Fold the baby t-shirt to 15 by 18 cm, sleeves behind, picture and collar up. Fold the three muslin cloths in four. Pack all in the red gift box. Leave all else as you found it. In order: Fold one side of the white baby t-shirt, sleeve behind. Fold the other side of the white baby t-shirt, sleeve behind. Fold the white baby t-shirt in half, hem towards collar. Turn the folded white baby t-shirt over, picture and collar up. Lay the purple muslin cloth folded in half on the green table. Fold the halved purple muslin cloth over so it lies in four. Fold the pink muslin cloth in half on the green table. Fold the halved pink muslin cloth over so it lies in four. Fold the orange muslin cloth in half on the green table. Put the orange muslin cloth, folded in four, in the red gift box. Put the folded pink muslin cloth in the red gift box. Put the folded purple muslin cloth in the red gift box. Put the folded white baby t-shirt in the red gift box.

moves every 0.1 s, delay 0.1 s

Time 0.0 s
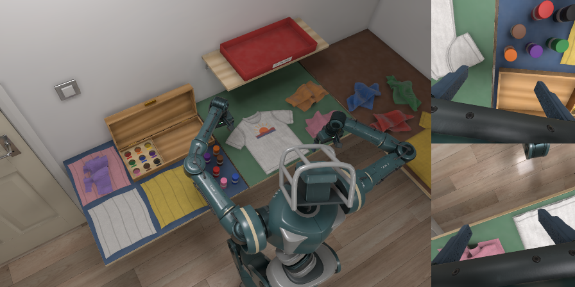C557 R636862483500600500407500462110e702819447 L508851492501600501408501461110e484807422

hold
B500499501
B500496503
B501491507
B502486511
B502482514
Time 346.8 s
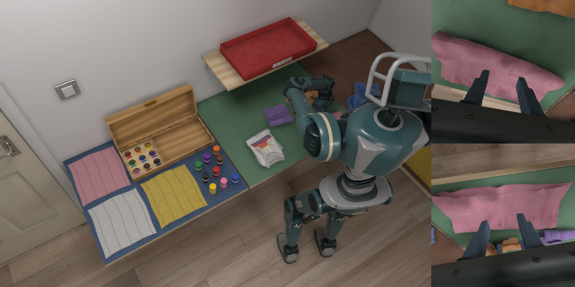C557 R661876522475590536418500443046e751823493 L647876541512598482582500557046e588789508

R493515502502512501500 L505515503500513500500
R495517501501509500500e488510496 L504518501500509500500
R497517501500506500500 L503517500500505500500
R499511500 L501511500
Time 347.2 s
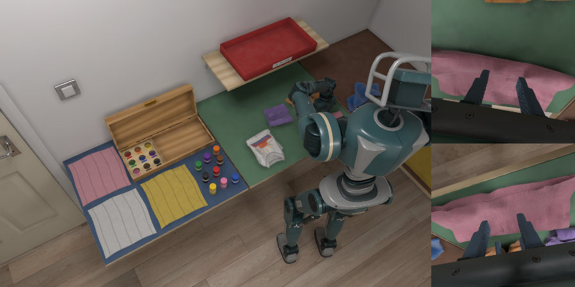C557 R658883522480589541410500456046e745829490 L649883542510597480590500543046e595794507

L501504500500501500500
hold
R500500500
R500501500
R500504500 L499504500
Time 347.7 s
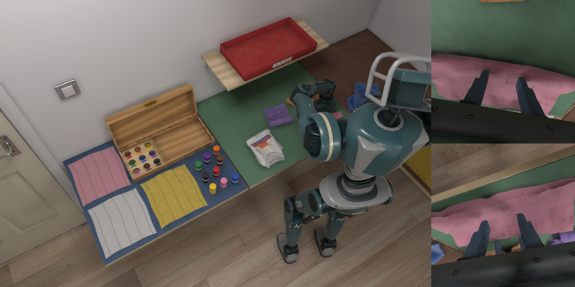C557 R658885522481589541409500458046e744829489 L649885542509597479591500542046e598796506

R500508500 L499508500
R499510500 L500510500
R500510500 L501510500
R500510500 L501510500
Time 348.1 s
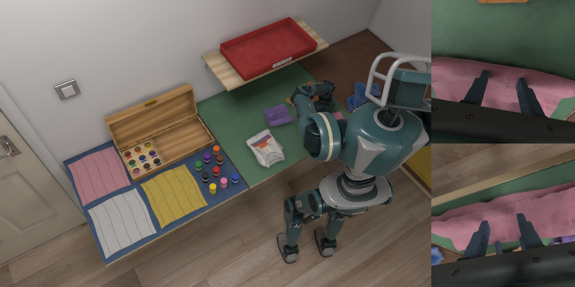C557 R658888522481589541409500458046e743830489 L649888542509597479591500542046e599798505

R500509500 L500509500
R500506500 L499506500
hold
hold
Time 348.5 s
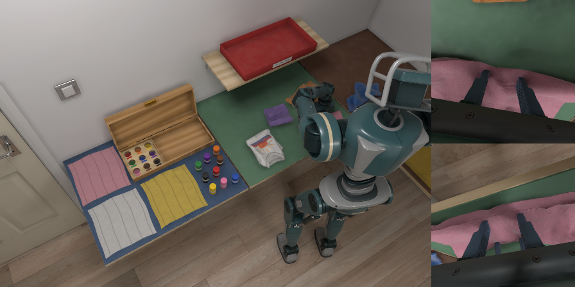C557 R658891522481589541409500458046e743831488 L649891542510597479591500542046e601801504

hold
R500500500500500500490 L499503500500500500490
R500500500500500500490 L499503500500500500490
R500500500500500500490 L499503500500500500490
L499503499500500500493
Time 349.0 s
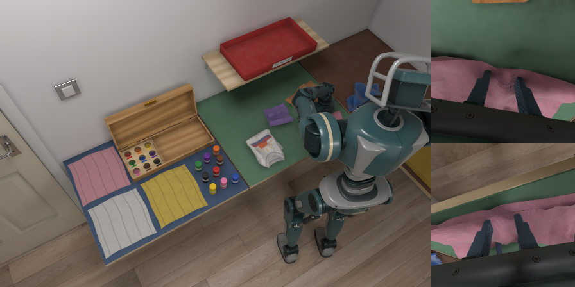C557 R658891522481589541409500457036e743831488 L649891542510597480591500542036e601801504

R500500501500500500497
hold
hold
hold
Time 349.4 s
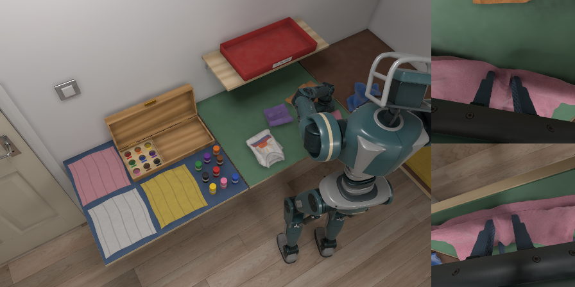C557 R658891522481589541409500457029e743831488 L649891542510597480591499542029e600801504

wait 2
R500501500500500500490 L500503499500500500490
R500501500500500500490 L500503499500500500490
R500500500499500500490 L500503500500500500490
R500500500499500500494
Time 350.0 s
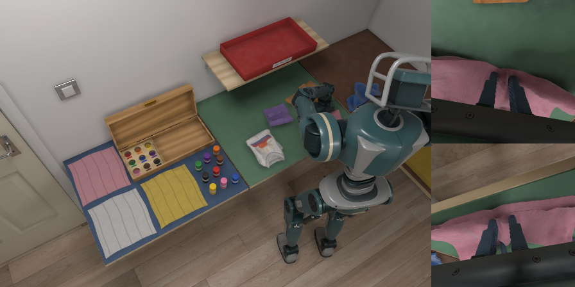C557 R658891522481589541409500457018e743831488 L649891542510598480591499542020e600800504

hold
hold
hold
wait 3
R500500500500500500493 L500503499499500500493
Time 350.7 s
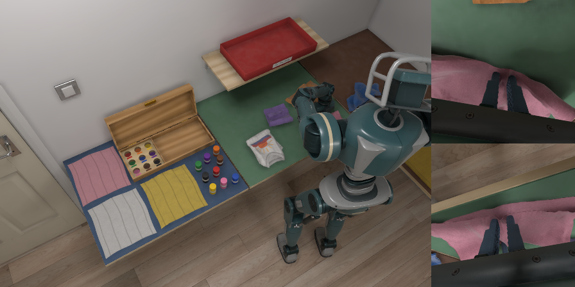C557 R658891522481589541409500457013e743831488 L649891542510598480591500542014e600801504

R500500500500500500493 L500503499499500500493
L500503499500500500494
R500501500500500500495
hold
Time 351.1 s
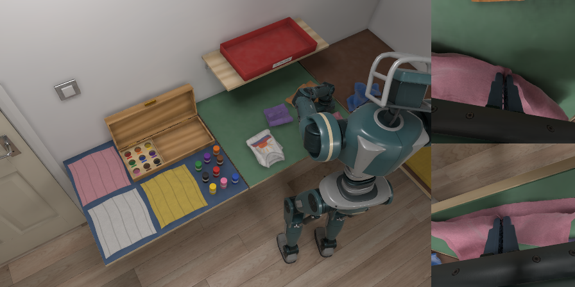C557 R658891522481589541409500457003e743831488 L649890542510597480591500542004e601801504

hold
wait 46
R500501500500500500540
R500501500500500500540
R500501500500500500540
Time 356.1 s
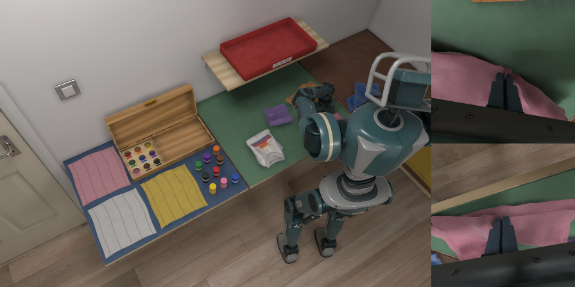C557 R658891522481589541409500457004e743831488 L649891542510597480591499542003e601801504

R500500501500500500539
hold
hold
hold
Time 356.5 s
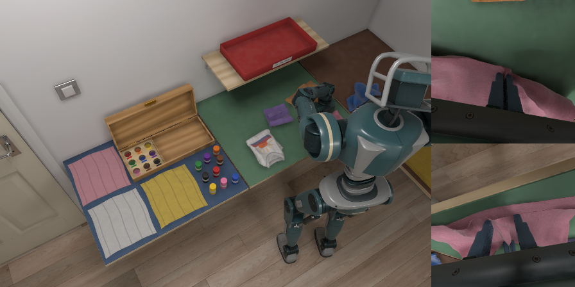C557 R658891522481589541410500457040e743831487 L649891542510597480591499542003e601801504

hold
hold
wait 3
R499498501500500500497
R499496502
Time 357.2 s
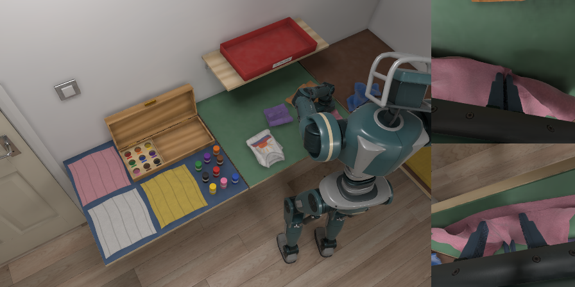C557 R658891522481589541410500457052e743831488 L649891542510597480591499542003e601801504

R498497503
R498499505
R498502504
R499505502
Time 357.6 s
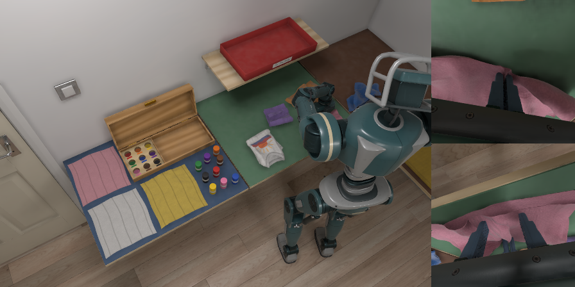C557 R657890524481589541409500457049e742831488 L649891542510597480591499542003e601801504

R500506501
R500504501
R500504500
hold
hold
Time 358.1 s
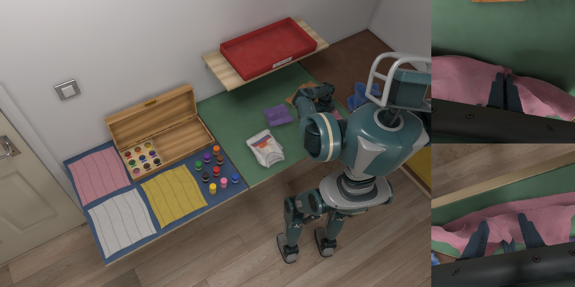C557 R657891524481589542409500457049e742831488 L649891542510597480591499542003e601801504

R500504500499500500490
R500504500499500500490
R500504500499500500490
R500504499499500500492
hold
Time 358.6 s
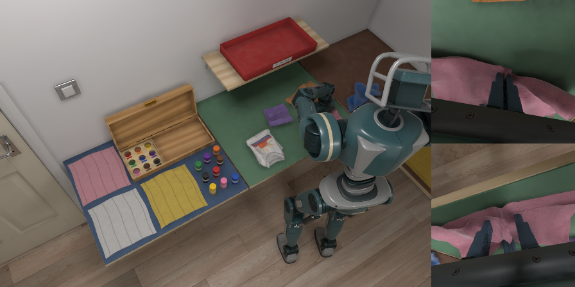C557 R657891524481589542409500458033e742831488 L649891542510597480591499542003e601801504

hold
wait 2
R501504499499500500490
R501504499499500500490
R500504499499500500490
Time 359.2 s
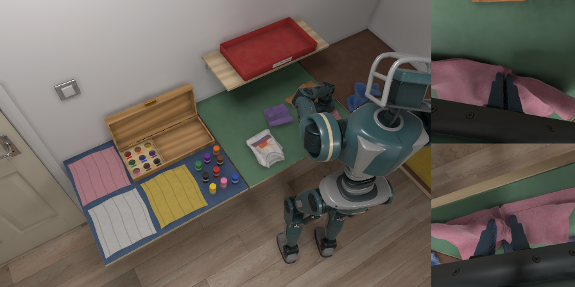C557 R657891524481589542409500458021e742831488 L649891542510597480591499542003e601801504

hold
hold
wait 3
R501504500499500500493
R501504500499500500493
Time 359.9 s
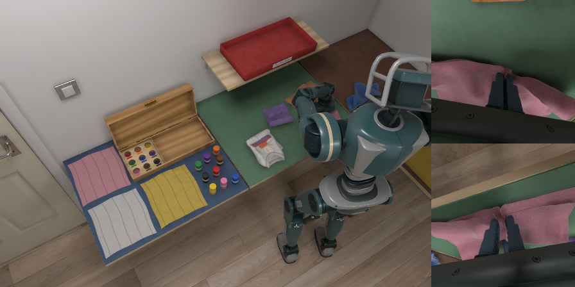C557 R657891524481589541409500458012e742831488 L649891542510597480591499542003e601801504

R501504500
R502504500500500499500
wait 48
R502501500 L499501500
R502498500 L499498500
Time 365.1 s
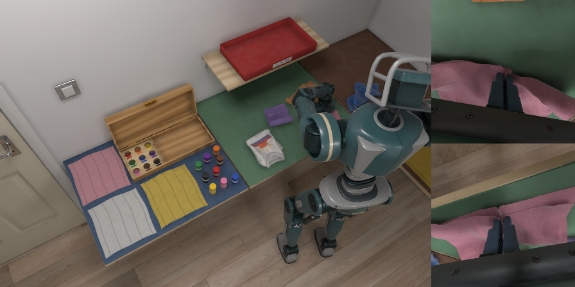C557 R657891524480589541410500457004e742831488 L649891542510597480591499542003e601801504

R501494500500501500500 L499495500
R500491500500502500500 L500492500500501500500
R500490500 L500490500
R499489500500501500500 L500490501500501500500
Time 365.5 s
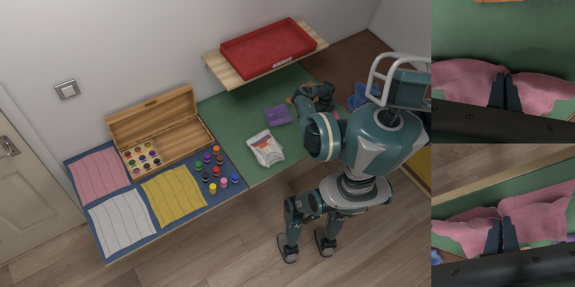C557 R657889524481589541409500459004e742831488 L649889542510597480591500541002e599799505

R500489500500501500500e500497505 L501491501500501500500e499491504
R500490500 L501491500500502500500
R500492500500501500500 L501492500
R500495499 L500495500
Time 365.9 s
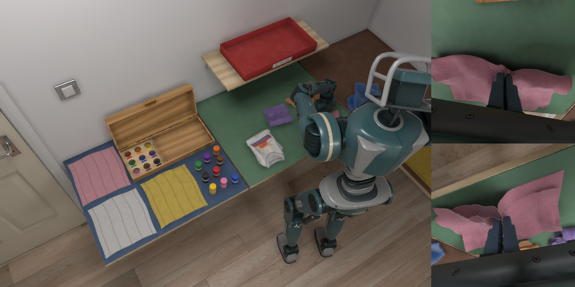C557 R657884524482589542408500460004e742830490 L649884542509597480592500539002e598796506

L500498500
hold
R500500500
hold
L500499500
R500496500 L500496500
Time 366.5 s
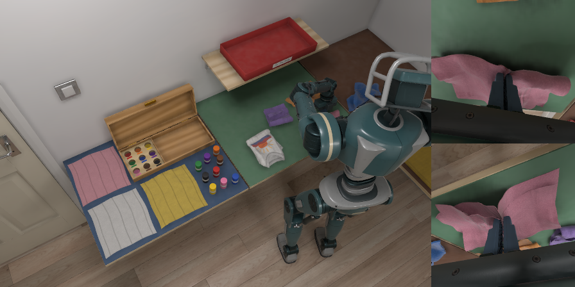C557 R657883524482589542408500460004e742830490 L649883542509597480592500539002e597795507

R500491500 L500491500
R500486501 L499487500
R500483500 L499483500
R500482500 L500481500
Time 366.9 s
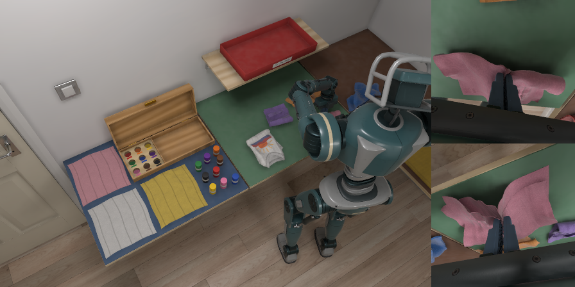C557 R657878524482589542408500460004e742829491 L649879542509598480592500539002e596793507

R500482500 L501481500
R500482500 L500482501
R500482500 L499482500
R500481500 L500482500e496486503
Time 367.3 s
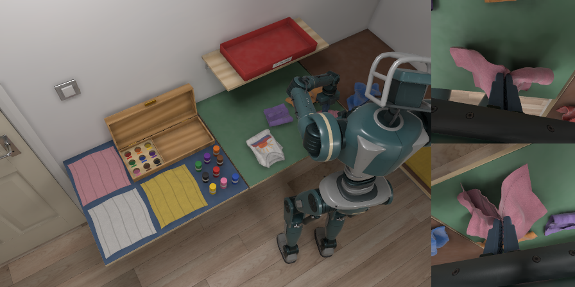C557 R657871524482589542408500461004e742828492 L649871542509598480592500539002e593788508

R500482499 L500482499
R500482498500498499500e499494509 L499482498499498500500
R500482498499496499500 L498482497499496500500
R501483498499495499500 L497483496499495500500
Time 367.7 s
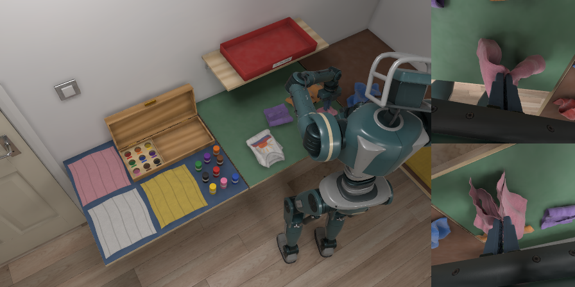C557 R657862523481589541409500459004e742827495 L649863542509597479591500541002e590782509

R501484497499495500500 L497484495499494500500
R501487496499495500500 L498487495499495500500
R500490497 L498490497499496500500
R500495499500498499500 L499495498
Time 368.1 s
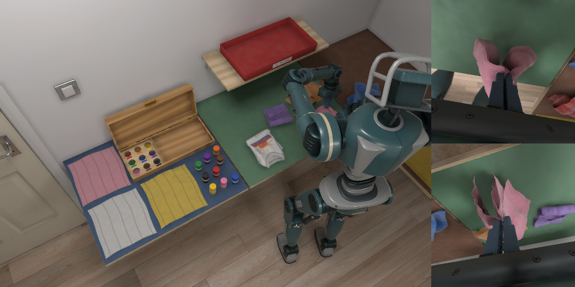C557 R657856522479590538412500452004e743824498 L648856540511597479588500547002e586778509

hold
R500501500500500500500
hold
hold
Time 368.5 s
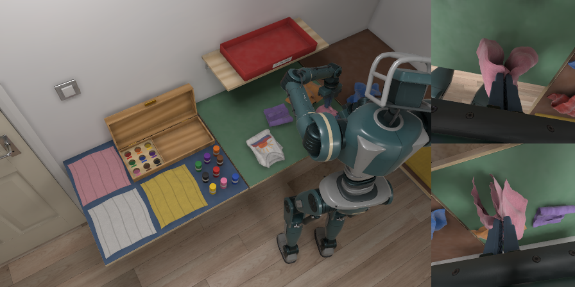C557 R657855522479590538413500451004e743824498 L648855540511597479588500548002e585778509

hold
hold
hold
hold
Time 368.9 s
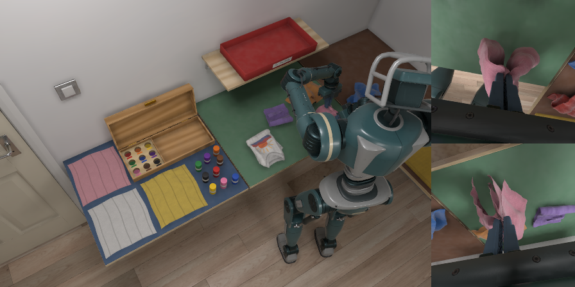C557 R657855522479590538413500451004e743824498 L648856540511597479588500548002e585778509

hold
hold
hold
hold
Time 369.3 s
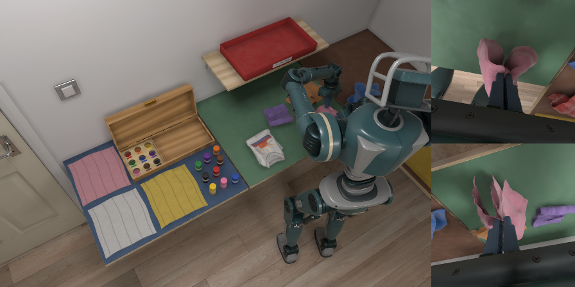C557 R657856522479590538413500451004e743824498 L648856540511597479588500548002e585778509

hold
hold
hold
hold
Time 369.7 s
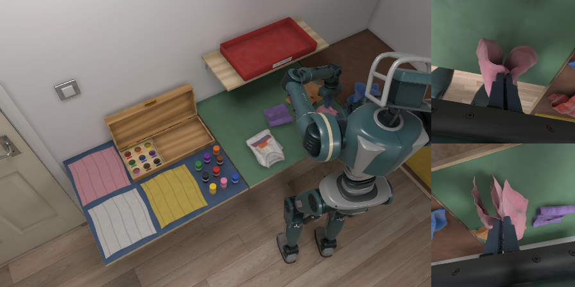C557 R657856522479590538413500451004e743824498 L648856540511597479588500548002e585778509

hold
hold
hold
hold
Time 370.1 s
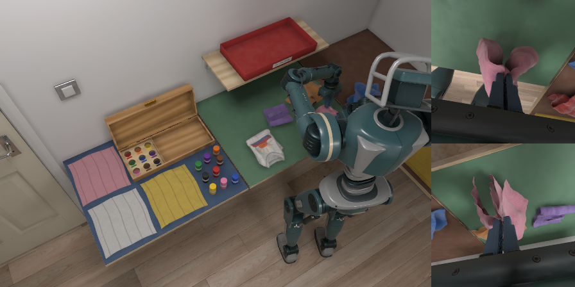C557 R657855522479590538413500451004e743824498 L648856540511597479588500548002e585778509

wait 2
R500499499500497500500 L498500498500497500500
R500499497499494501500 L496499495500494500500
R499498496499491501500 L494499493499492501500
R499499495499490501500 L492499491499490502500
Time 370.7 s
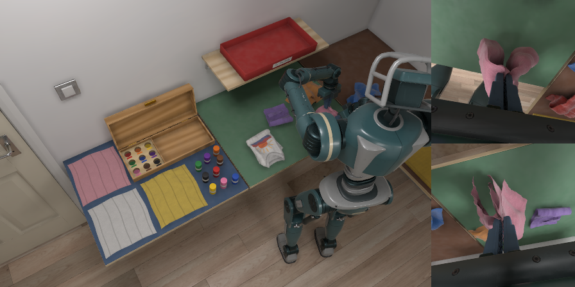C557 R657855521476590536416499446004e744823498 L647855538512597479585500553002e583777509

R499499494499489502500 L492499489499488502500e488492498
R499499493499488502500 L492498488499488502500
R499498493499488502500 L493498488498489502500
R498498493498488502500 L493499488498489502500
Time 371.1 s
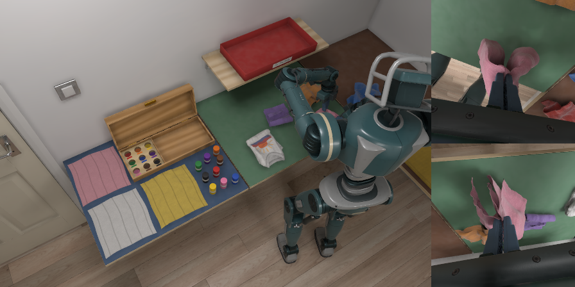C557 R657855519468590530426496433004e748820498 L644855534513597480575504567002e578775508

R498499493498489502500 L493500487498488502500
R498499493499489502500 L493499487499488502500
R499499493499488502500 L493499487499489502500
R499500492498488502500 L493499486498489502500
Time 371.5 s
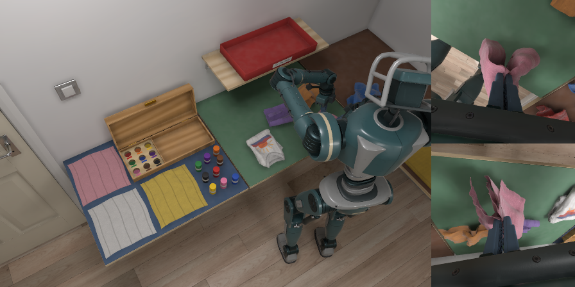C557 R656854516461589522438492422004e752818498 L641854528514597480562507578002e573773507

R498500492498489502500 L493500486498489502500e491492497
R498500492498489502500 L494500486498489502500e492492497
R498500491498489502500 L494500485498489502500
R499500491498489501500 L495500484497489502500
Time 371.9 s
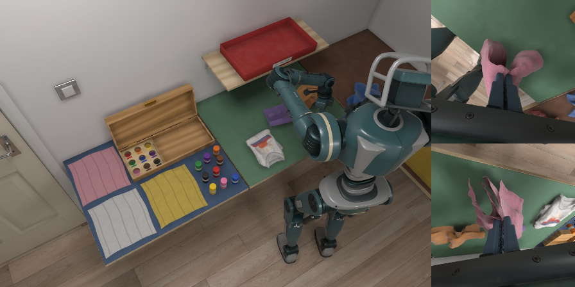C557 R655854513455588512453488413004e754815498 L638854522515597480548511587002e568770505

R499500491497489501500 L495500484497489502500
R498500491497489501500 L495500484497489502500
R498500490497489501500 L495500483497489501500
R498500489497488501500 L495500482496489501500
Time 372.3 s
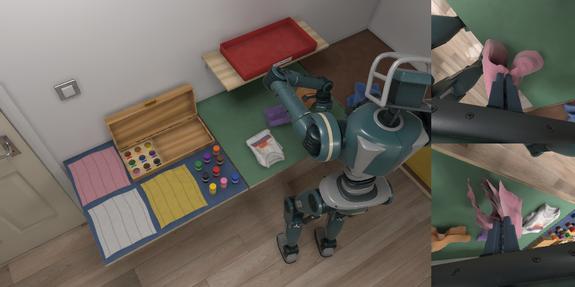C557 R654854509452588501468484407004e755813498 L635854515515596478532516593002e565769504

R498500489496488501500 L496500481496489501500
R497500489496489501500 L496500481496488501500
R497500489496489501500 L496500481496489501500e491496495
R498500488496489501500 L496500480496489501500e494496496
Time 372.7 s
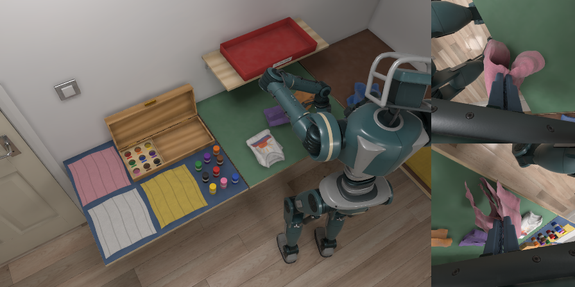C557 R653854504451586488485478404004e755813500 L633854507518595476515522596002e560768501

R498500488496489501500 L497500479496489501500
R497500487496489500500 L497500479496489501500
R497501486496489500500 L496500478496489501500
R497501484495489500500 L496501476495489500500
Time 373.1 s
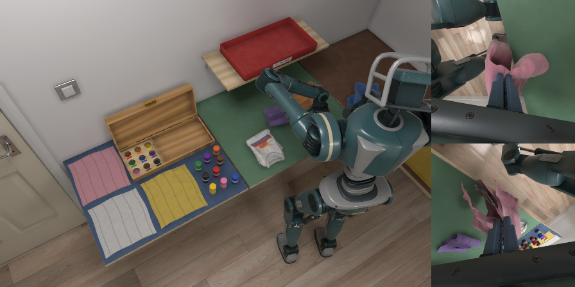C557 R651854498453585475501472404004e753813502 L632854498521594473499527596002e557767499

R497502482495489500500 L498501474494489500500
R497503480494489500500 L498503472494489500500e492503494
R497505480494489500500 L498504471494489500500e491502494
R496506480495489499500 L498505473494489500500e491504494
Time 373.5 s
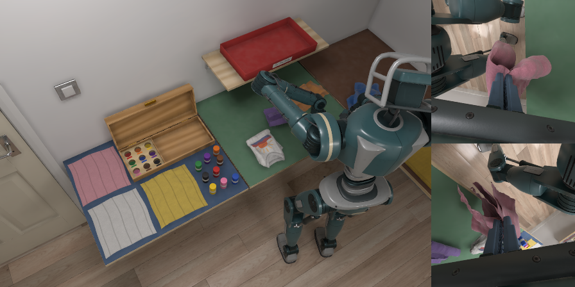C557 R650855490458582461517465408004e749815503 L631855487526592470483535592002e552768497

R496506481496490499500 L497506474495490499500
R496507483497490499500 L497508477497491499500e487514489
R495511485498491499500 L497511479498491499500e485521486
R494516487499491499500 L497515480499492499500e486527484
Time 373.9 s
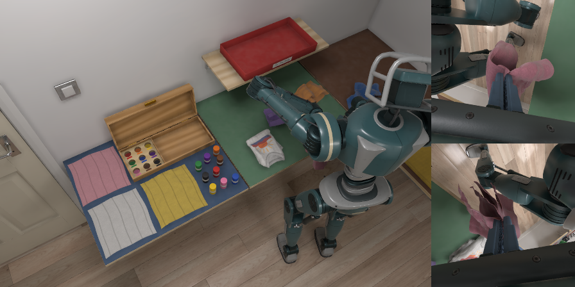C557 R648858483466580450530459414004e743818504 L629858476531590468471541586002e548772493

R494521489500492499500 L497520482500492499500e486530482
R494524490501493499500 L497524485501492500500e489528484
R494525492501494500500 L495525489501493500500e490526482
R494525496501494500500 L494525493501494499500e490525479
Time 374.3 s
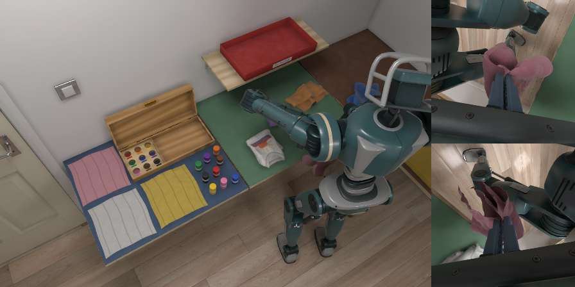C557 R645867478473580447539459418004e737822504 L628868469535589473461541582002e542783486

R492525500502494499500 L493525497502495499500e491522480
R491524503504495499500 L492524500503495499500e494515485
R492520505504497500500 L493519502503496500500
R495514504502498500500 L494513503503498500500
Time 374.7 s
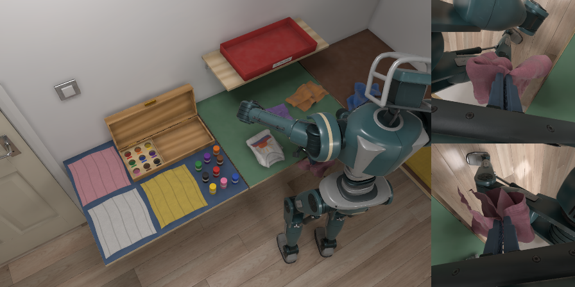C557 R642878478478582448546461420004e730825504 L625878468539590478455539580002e538792479

R497507503501499500500 L497507502
hold
hold
hold
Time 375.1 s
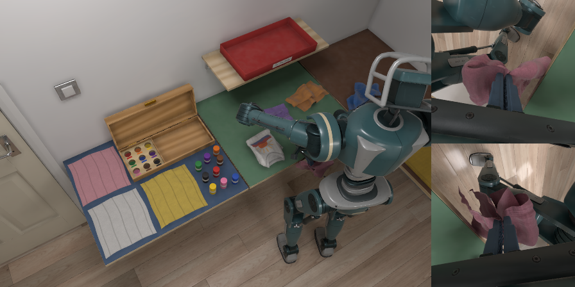C557 R641880479479583449547462420004e728826504 L624881469539590480454537581002e537794477

hold
hold
hold
hold
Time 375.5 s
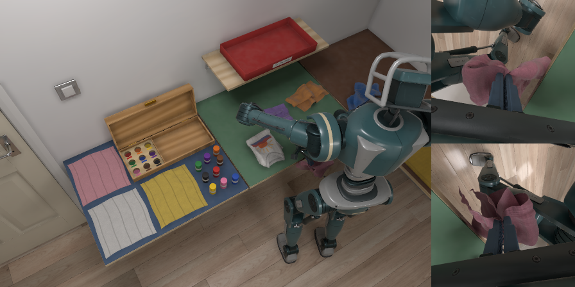C557 R641880479479583449547463420004e728826504 L624881469539590480454537581002e537794477

R498501503501499499500 L498501503500499500500
R495503507 L496503507501499499500e495502492
R492504511501499499500 L493504510502498499500e493504487
R491505513502499499500 L491505512e492501489
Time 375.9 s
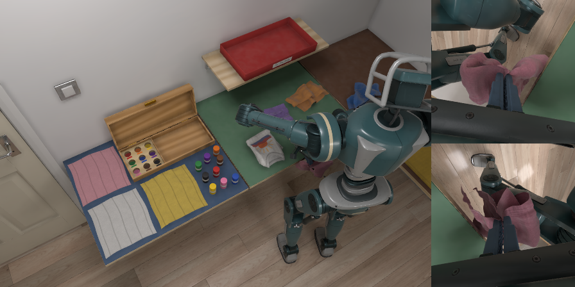C557 R639881481480584449547463420004e726826504 L622881471540590482454537580002e537794476

R490504514502498499500 L490504514502499499500e495497494
R490504515502498499500 L490504514502499499500
R490503515 L490503515
R490502515502500499500 L490502515501499499500
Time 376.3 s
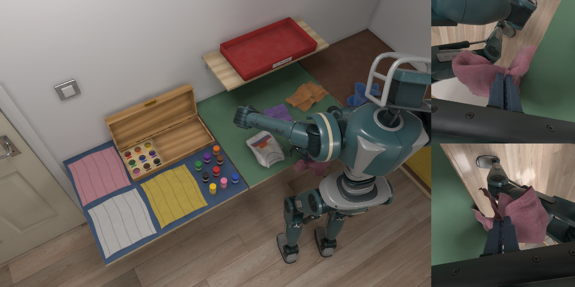C557 R635883487482585451548464420004e721825506 L618883477541590485453535581002e534793472

R490502516 L490502515
R490502516502499500500 L490502514501499500500
R490502515 L490502515502499500500
R491501515501500499500 L490501516
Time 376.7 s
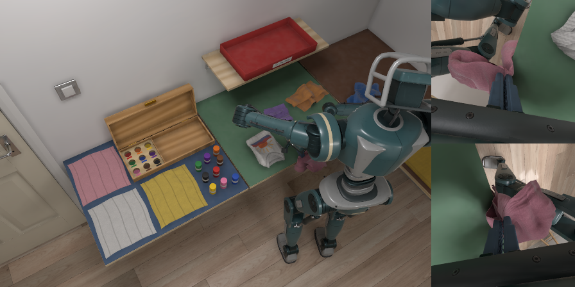C557 R631884493483586452549465420004e715824508 L614884483542590487452535580002e533791472

R491501516501500499500 L490501516501500499500
R490502516 L490501515
R490502515501500499500 L490501515
R491501516 L490501515
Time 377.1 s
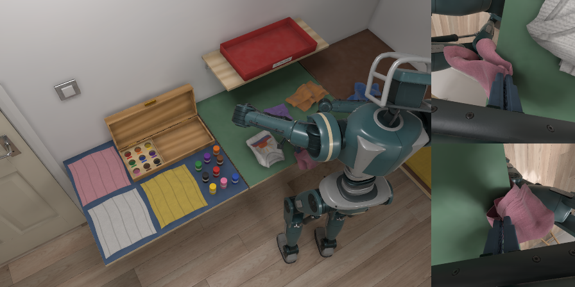C557 R627884500484587453549465420004e710823510 L610884490543589488452534581002e532790472

R491501516501500499500 L491501515501499499500
R491501516501499499500 L491501515e500497501
R490501516 L490502515e501497503
R490501516 L490501516
